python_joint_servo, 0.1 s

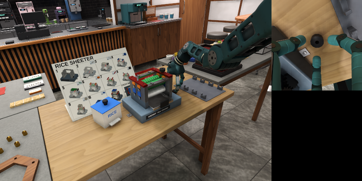R joints 53 40 49 35 -67 119, 455 -407 842, 0 0 -100, -100 -1 0, 48, tips 0 -32 152, 28 16 153, -28 16 153. Torso joints 715. Base. Camera 224 445 1311, 44 -75 -48, -88 -47 -7
arm.servo_j([0.932, 0.702, 0.852, 0.605, -1.169, 2.069])
arm.gripper.move(0.048)
arm.move_thumb(0.000, -0.032, 0.152)
arm.move_index(0.028, 0.016, 0.153)
arm.move_middle(-0.028, 0.016, 0.153)
torso.move(0.715)
base.move(0.000, 0.000, 0.000)

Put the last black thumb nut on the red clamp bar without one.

arm.servo_j([0.932, 0.702, 0.848, 0.606, -1.165, 2.066])
